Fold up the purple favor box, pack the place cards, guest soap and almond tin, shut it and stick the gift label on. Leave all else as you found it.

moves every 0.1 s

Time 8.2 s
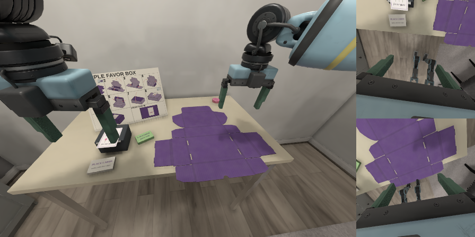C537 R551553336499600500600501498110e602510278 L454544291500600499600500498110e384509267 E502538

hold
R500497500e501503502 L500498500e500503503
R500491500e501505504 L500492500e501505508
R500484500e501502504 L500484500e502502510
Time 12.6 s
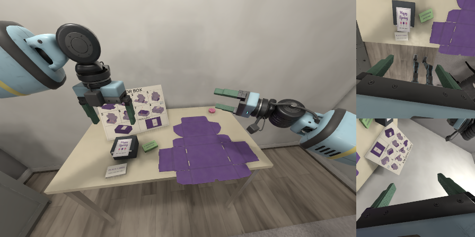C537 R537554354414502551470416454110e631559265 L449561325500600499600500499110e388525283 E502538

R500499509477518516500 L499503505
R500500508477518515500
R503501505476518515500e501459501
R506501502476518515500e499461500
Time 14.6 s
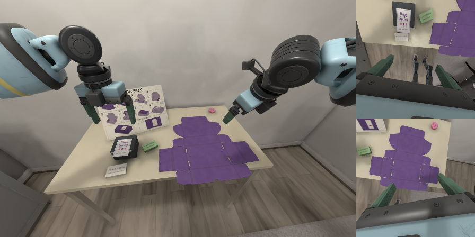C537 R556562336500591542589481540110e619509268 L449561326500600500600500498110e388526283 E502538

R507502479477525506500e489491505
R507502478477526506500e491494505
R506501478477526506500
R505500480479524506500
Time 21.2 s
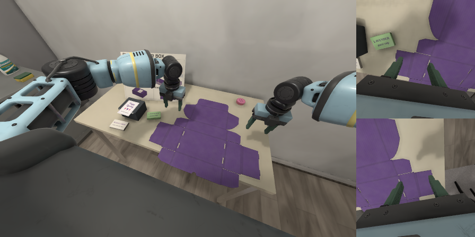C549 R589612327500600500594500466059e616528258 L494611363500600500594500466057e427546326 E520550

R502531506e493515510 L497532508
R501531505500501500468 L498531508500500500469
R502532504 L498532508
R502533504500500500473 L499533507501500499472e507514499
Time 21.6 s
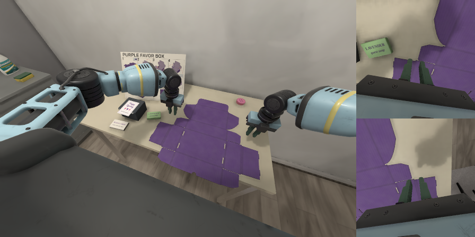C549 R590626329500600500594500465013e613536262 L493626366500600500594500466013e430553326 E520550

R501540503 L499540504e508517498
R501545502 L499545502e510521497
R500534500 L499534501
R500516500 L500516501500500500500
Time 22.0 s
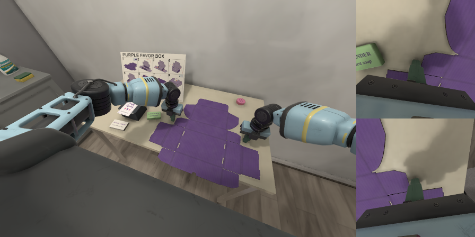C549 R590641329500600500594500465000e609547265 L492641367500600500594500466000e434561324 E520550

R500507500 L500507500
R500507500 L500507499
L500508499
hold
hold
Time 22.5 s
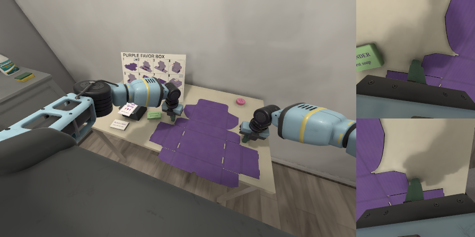C549 R590642330500600500594500465000e609549266 L493642368500600500594500466000e435562325 E520550

R498504502 L501505499
R496502503 L503502498
R492502505 L507501497
R489502506 L510501496
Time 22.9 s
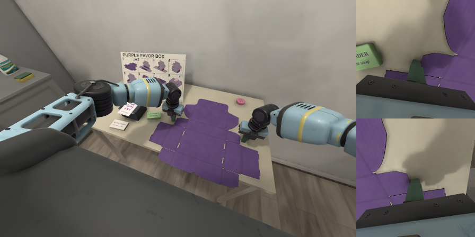C549 R588642331500600499594500465000e608549267 L494642367500600500594501466000e435561325 E520550

R491501504 L508501497
R495500502 L504500499
R495496501 L503495499
R495490502 L504489498500500500500
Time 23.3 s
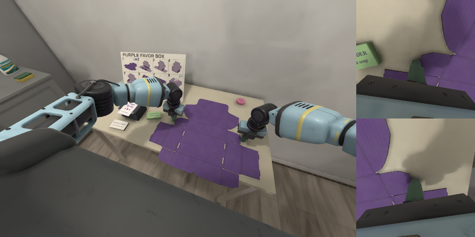C549 R587641331501600499594499465000e607548267 L494640366499600500594501466000e435561324 E520550

R493482503500500497500e495485505 L506482498501500503500
R490478503498500494500e489481509 L510478496502501506500
R486477504497499492500e483482513 L514477494503501508500
R486482504497499493500 L513482494503500507500
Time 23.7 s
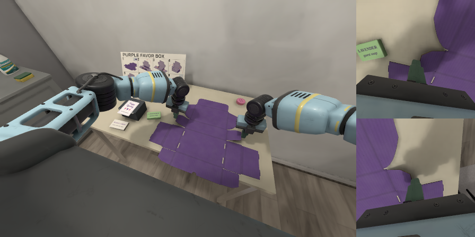C549 R585632332512599496593487465000e604541270 L497631366488599504593513466000e440556326 E520550

R498501500501500502500 L502501499499500497500
R512521495504500513500 L488521504495501487500
R513529495505499517500 L487529505494500484500
R506522498506499516500 L495522502494500484500
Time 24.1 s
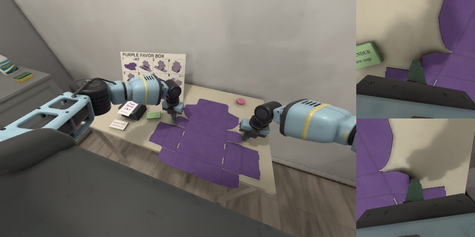C549 R588639330495600501594505466000e609546265 L494639366504600498594495465000e433560324 E520550

R497511501507500516500 L503511499494500484500e484511495
R491501503507500517500 L508501496494500483500e486507496
R489492504507500519500 L511491496493500481500e484507495
R489487503507500520500 L511487496492500479500e483509495
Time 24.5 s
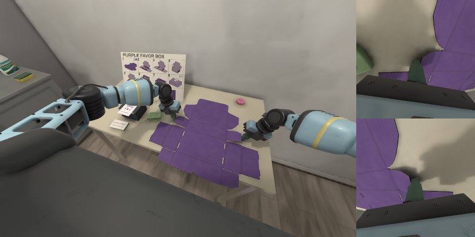C549 R585639332468594512588534467000e616553259 L497638366531594489589467468000e426565323 E520550

R486484504507500519500 L514484495492500480500
R484483505506500517500 L516484494494500483500
R484484506504500510500 L515485494496500490500
R484487506 L515486494
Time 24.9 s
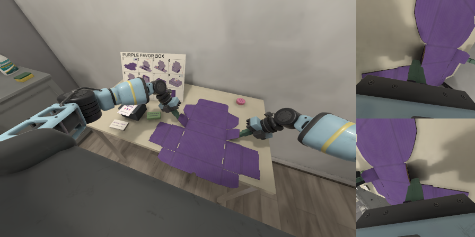C549 R578632334451585519580553470000e620557253 L503631363550585482580447471000e422567321 E520550

R483489506500499499500e494489509 L516488493501500501500
R484492506498499496500 L516492493502500504500
R482494507497500493500 L518495494503500507500
R480498507497501491500 L520498493503500510500
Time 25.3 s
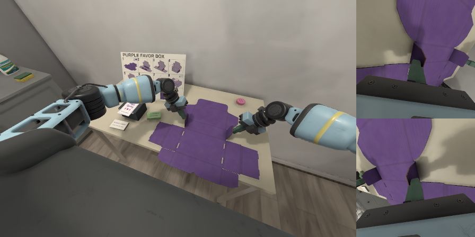C549 R571629337457589516584545469000e616552259 L511628360543589485584455469000e427565323 E520550

R478502508496500490500 L522502492504500511500
R478506509496500489500 L522506491504500511500
R479512508496500489500 L521511492504500510500
R482515507496500490500 L518515493504500510500e531497501
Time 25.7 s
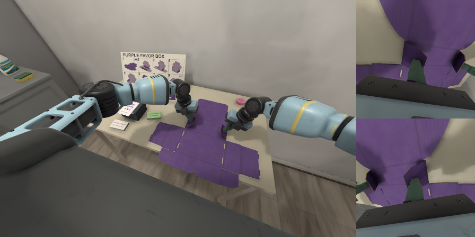C549 R562632341472596510590529467000e606549268 L520632357528596490590471467000e439562324 E520550

R485518505496500490500 L515518494504500511500
R489519504497500490500 L511519496504500510500
R493516503497500492500e477503511 L507516498503500507500
R497512501498500495500 L503513499502500505500
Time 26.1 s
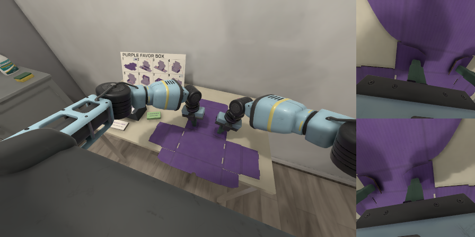C549 R557639342485599506593516466000e594551275 L524638355515599495593484466000e451563323 E520550

R499507501 L501507499
R501502500500500499500 L499502499500500501500
R504492499499500497500 L496492501500500503500
R509480497498500495500 L491480503501500505500
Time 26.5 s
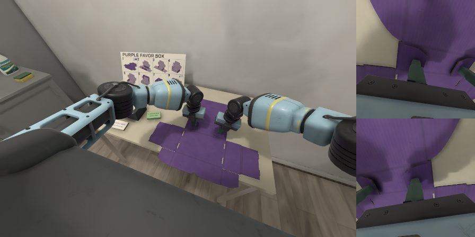C549 R558637341490599504593511466000e592550275 L523636355510599496593489466000e453562323 E520550

R517472494498500494500 L483472507503500506500
R525474489497500494500e513475494 L474475509503500507500e484479506
R537481484498500494500e522478488 L462481513502500506500e474482506
R545489478498500496500e531483481 L452488514501500504500e463488504
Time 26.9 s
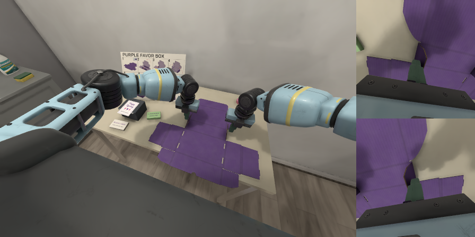C549 R572627336499600501594502465000e599539273 L510627360501600500594499466000e445554326 E520550

R543496469499500498500e536486475 L447496505e454493501
R536500460e540491469 L446500494500500501500e448494497
R530503455e541498464 L447502487
R528505453e538500462 L448504483
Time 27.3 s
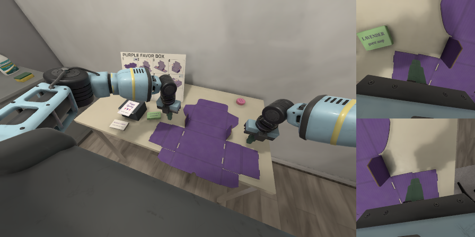C549 R588628318500600501594500465000e616536259 L486627357500600500594500466000e423551325 E520550

R527504453e536504458 L449505482
R526506454 L450506483
R522517461 L457516486
R517524471e515519475 L468524489
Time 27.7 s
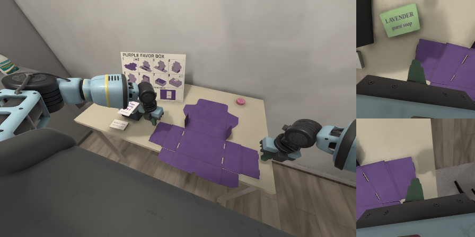C549 R597631302500600501594501466000e630538242 L468631351500600500594500466000e403551318 E520550

R510518484e508518486 L483518494
Re502507496 L495506499
hold
hold
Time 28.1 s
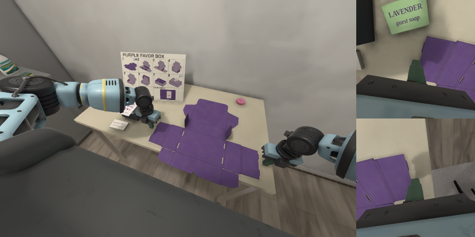C549 R600636298500600500594500466000e632542238 L463635349500600500594500466000e400553316 E520550

hold
hold
R499509500 L500509500
R499517500 L499517499
R499517500 L499516499
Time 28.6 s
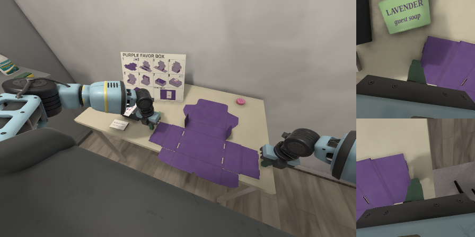C549 R599640297500600500594500466000e631544239 L463639349500600500594500466000e401555316 E520550

R499511501 L500511500
R496505502 L504506498
R493502503 L507502497
R493502503 L506501498
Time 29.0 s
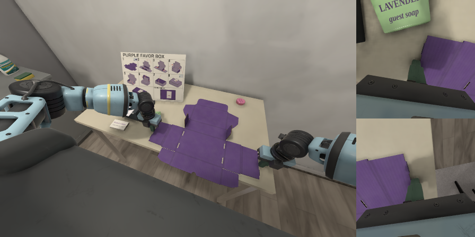C549 R599642298500600500594500465000e630546241 L464642349500600500594500466000e402556317 E520550

R496501502 L504499499
R496497502 L503496499
R495492502500500501500 L504491499
R494485502499500498500 L505484499501500502500e503490503
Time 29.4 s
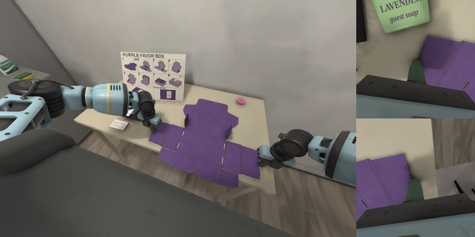C549 R598641298501600499594499465000e630545241 L464640348499600500594501466000e402556317 E520550

R492480503498499495500 L508479498502500505500e508488506
R488478504497499492500 L511478496503501508500e516489509
R486479505496500488500 L514479494505500512500
R483480506494500485500e476483533 L517480494506500515500
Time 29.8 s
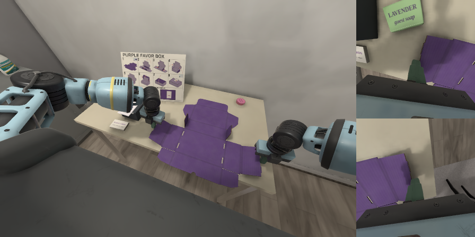C549 R595632299515599495592484466000e626540248 L467631347484599506593517467000e408550321 E520550

R481482507493500483500 L519483493506500517500
R479485508493500481500 L520486493507500519500
R481491507494500484500 L518491493506500517500
R497502502500499500500 L504502499500500500500
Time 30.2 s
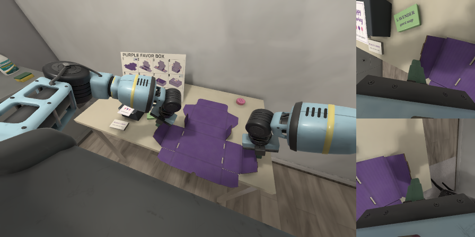C549 R589625302540591485585458468000e612535263 L473624345460591514585542469000e427548326 E520550

R513513495507499518500 L487512505493501482500e458501491
R523515492510500527500 L477514509490500473500
R519511489510499527500e543509443 L479510505490500473500
R495503481507500518500e526503460 L491503483494500482500
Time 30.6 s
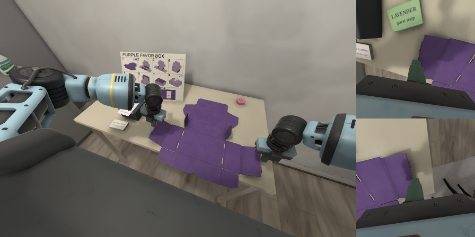C549 R595629299516598493592483466000e628538244 L467628347484599505593517466000e405549319 E520550

R466498472504500509500e509500484 L506498457498500491500
R454496468502500504500e502499496 L514497446499500495500
R453500468501500503500e499501503 L514500445498500497500
R459513474501500503500 L513513453498500498500
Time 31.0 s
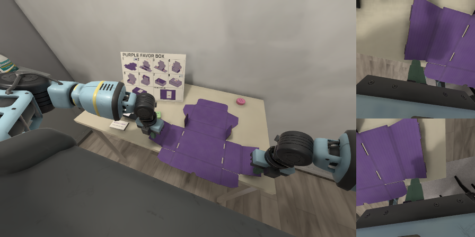C549 R579628285502600500594498466000e630538241 L471627326498600501594502465000e399550316 E520550

R467527479 L511527463499500498500
R481520489 L508520480
R494507497500500501500
hold
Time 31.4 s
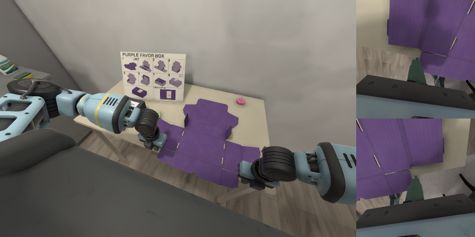C549 R569635279500600500594500466000e628543245 L474635316500600501594500465000e402555317 E520550

hold
hold
hold
L499501500
L499501501
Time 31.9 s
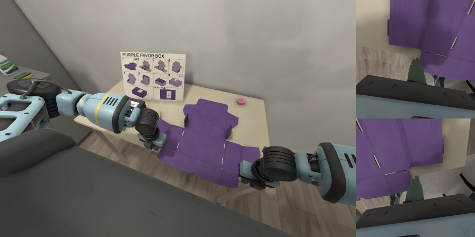C549 R570636280500600500594500466000e628543245 L474635316500600501594500465000e401555317 E520550

hold
hold
hold
R499509500 L500509500
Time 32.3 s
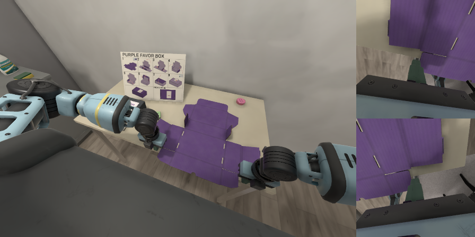C549 R570636280500600501594500465000e628543245 L474635316500600501594500466000e401555317 E520550

R499517500 L499517500
R499517500 L499516500
R499511500 L501510500
R496506501 L505505498e507500503
